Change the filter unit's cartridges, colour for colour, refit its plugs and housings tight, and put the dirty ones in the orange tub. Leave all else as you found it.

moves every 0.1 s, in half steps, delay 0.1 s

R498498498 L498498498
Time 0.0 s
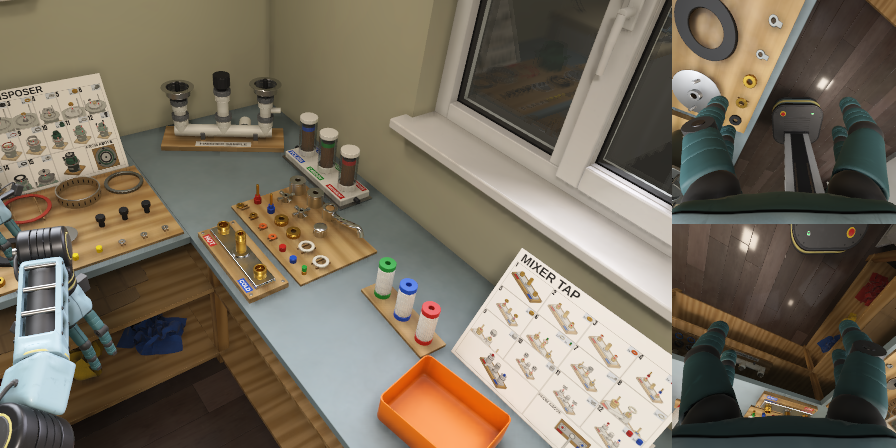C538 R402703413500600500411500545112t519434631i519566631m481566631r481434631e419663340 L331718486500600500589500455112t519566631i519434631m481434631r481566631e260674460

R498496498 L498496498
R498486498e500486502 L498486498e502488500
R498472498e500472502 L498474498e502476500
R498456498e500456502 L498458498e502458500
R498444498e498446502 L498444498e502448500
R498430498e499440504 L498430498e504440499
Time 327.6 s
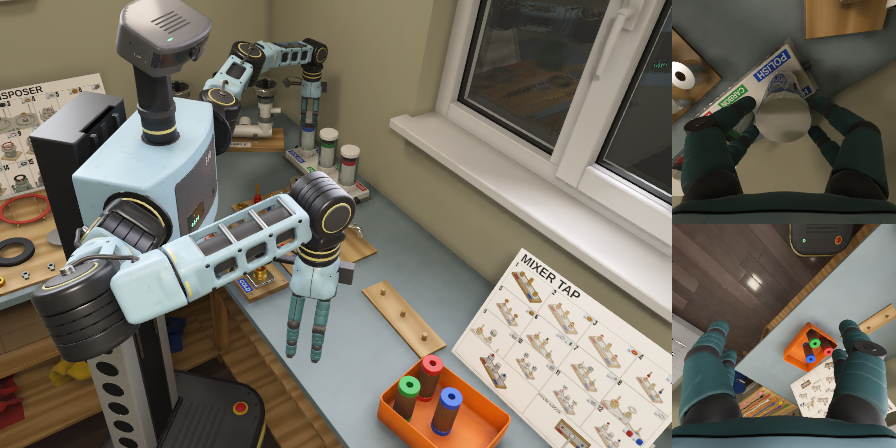C538 R507660396500600500517500599112t519434631i519566631m481566631r481434631e442620358 L497718664500600500492500600060t519538631i519462631m481462631r481538631e453650602

L496498499500356500500
L498498498500356500500
L498498498500356500500
L500498498500356500500
L498498498500356498500
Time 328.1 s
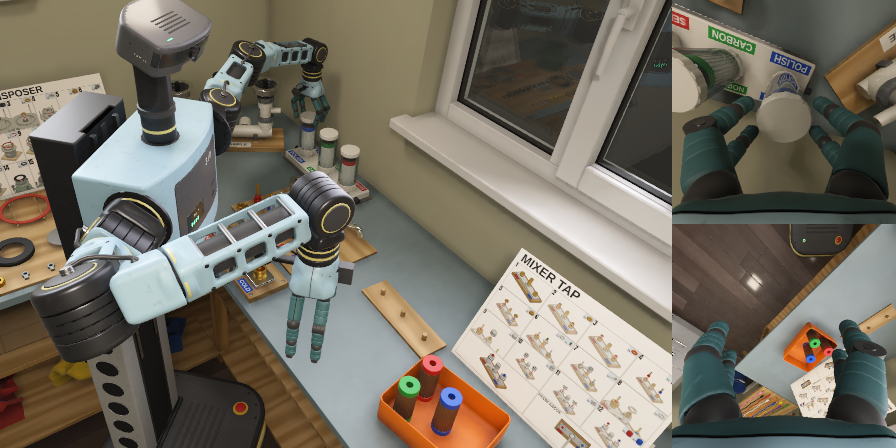C538 R507660396500600500517500599112t519434631i519566631m481566631r481434631e441620358 L497718664500600500413500550061t519538631i519461631m481462631r481538631e454650602

L498498498500356498500
L498498498500356500500
L498498498500354500500
L498498498500354500500
L498498498500356500500
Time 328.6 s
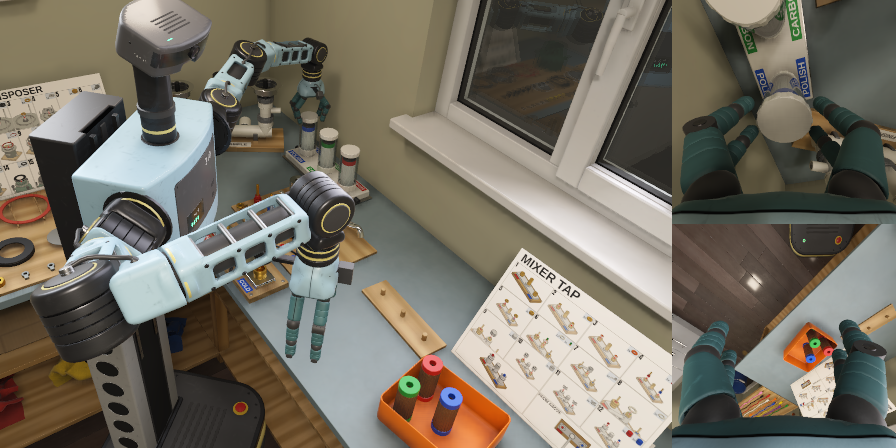C538 R507660396500600500517500599112t519434631i519566631m481566631r481434631e441620358 L497718664500600500406500465061t519538631i519461631m481462631r481538631e454649602

L498498498500356500500
L498498498500356500500e496504501
L498498498502356500500
L498498498502356500500
L498498498502356500500
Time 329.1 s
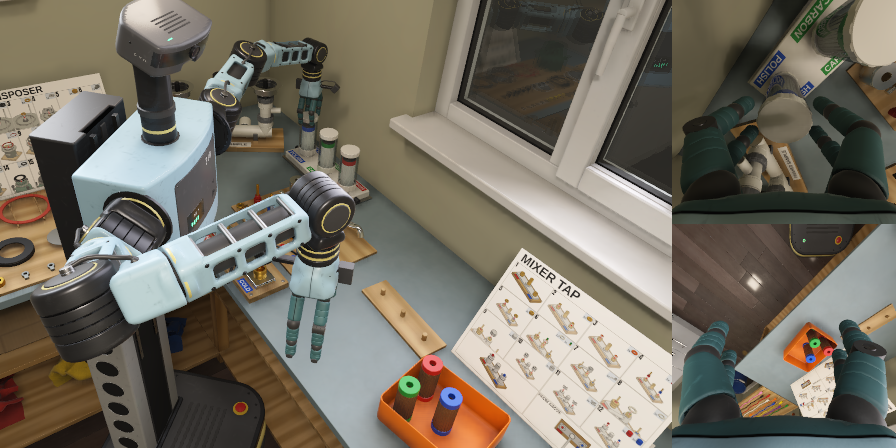C538 R507660396500600500517500599112t519434631i519566631m481566631r481434631e441620358 L497718664500600500487500401061t519538631i519461631m481462631r481538631e454649602

L498498498500354500500
L497498496500354498500
L498498498500358498500
L498498498500372500500
L498498498500394500500t500494500i500506500m500506500r500494500
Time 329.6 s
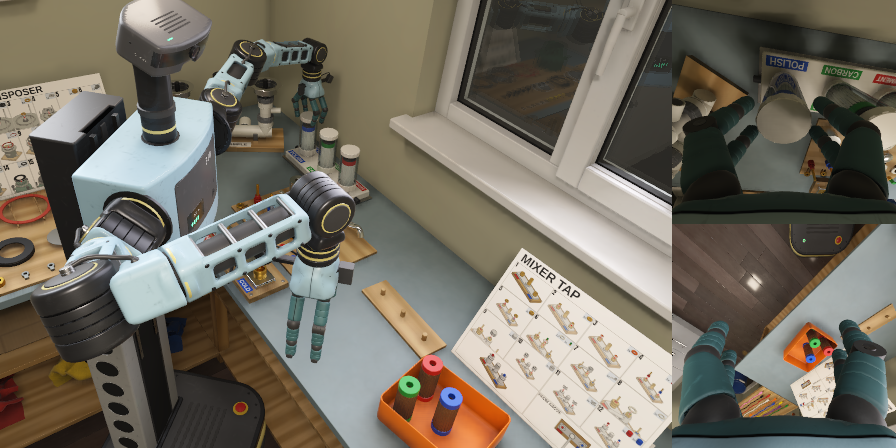C538 R507660396500600500517500599112t519434631i519566631m481566631r481434631e441620358 L497718664500600500575500434061t519538631i519461631m481462631r481538631e454649602

L498498498500430500500t500488500i500512500m500512500r500488500
Lt500488500i500512500m500512500r500488500
L498498498t500496500i500508500m500508500r500492500
Lt500492498i500512498m500514497r500488498
Lt500483494i500525492m500527491r500475492
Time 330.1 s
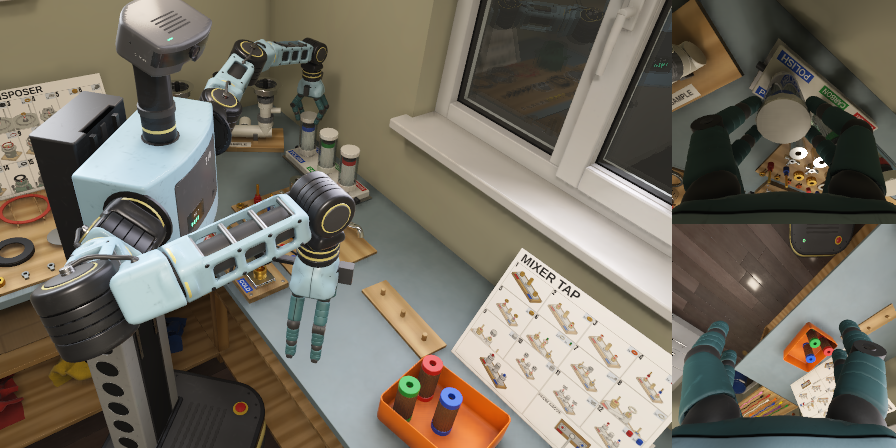C538 R507660396500600500517500599112t519434631i519566631m481566631r481434631e441620358 L497718664500600500595500468045t519530632i519469631m481468632r481531632e454649602

Lt500476491i500534486m500537485r500465486
hold
Lt499479493
L498496498502504500500i500533487
L498496498502516500500
L498496498500536500500
L498496498500572500500
L498496498500604500500
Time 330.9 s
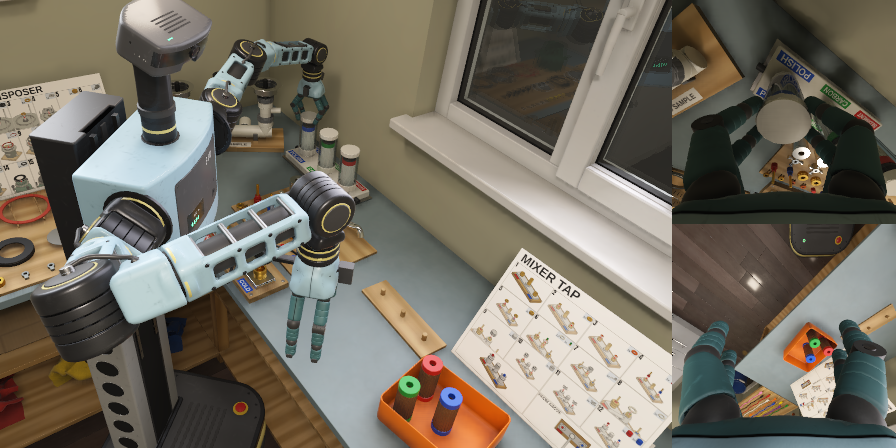C538 R507660396500600500517500599112t519434631i519566631m481566631r481434631e441620358 L497718664499600500592501461041t519528630i519471631m481470631r481529631e454649602

L498498498500628498500
L498498498500640498500
L498498498500644498500
L498496498500644500500
L498496498500644500500
